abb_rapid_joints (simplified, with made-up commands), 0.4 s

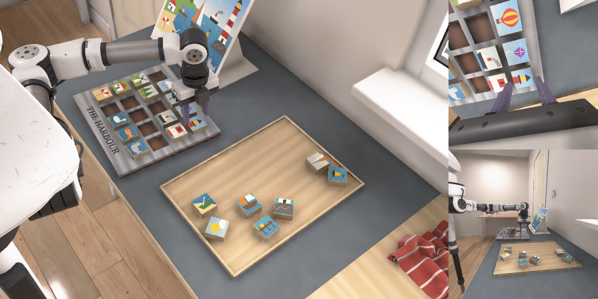R joints -69 84 88 110 95 94 -117, 695 116 68, 0 0 -100, 97 -23 0, 48. Torso joints 586. Base. Camera 100 -552 982, 47 44 -76, 71 -71 3
MoveAbsJ [-69.5,83.9,87.7,110.5,95.0,94.1,-117.3], v10, fine, tool0;
g_MoveTo 48.0;
Set_torso [585.7];
Set_base [0.0,0.0,0.0];

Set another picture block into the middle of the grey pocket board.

MoveAbsJ [-59.0,85.7,86.3,106.7,93.4,95.1,-124.5], v200, fine, tool0;
g_MoveTo 53.3;
